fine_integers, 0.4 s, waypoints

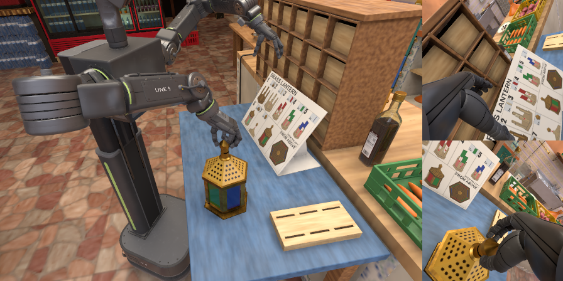R 461 -102 258, -8 -5 -100, 91 39 -9, 31, tips 12 17 104, 21 60 106, 5 62 106, -9 36 47, -18 35 43. L 477 338 386, 0 0 -100, -100 0 0, 81, tips 13 10 103, 18 -89 104, 3 -90 105, -11 -90 102, -24 -88 86. Base. Camera 668 -612 683, -35 72 -60, 92 40 -6
46122,-10225,25824,-17029,-25875,1263,3090,1184,1736,10442,2073,5996,10550,533,6175,10559,-893,3596,4716,-1829,3507,4299,47721,33833,38615,22199,-22185,9,8060,1263,1034,10330,1775,-8903,10426,335,-8953,10525,-1056,-9012,10210,-2368,-8787,8574,0,0,0

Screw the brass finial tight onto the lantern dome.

46323,-10285,25978,-1723,-31102,3235,3506,1261,1576,10443,2021,6347,10550,535,6396,10557,-892,3445,5178,-1734,3292,4668,47759,33748,38635,22201,-22183,10,8060,1263,1034,10330,1775,-8904,10426,335,-8953,10525,-1056,-9012,10210,-2368,-8787,8574,2,-9,-2
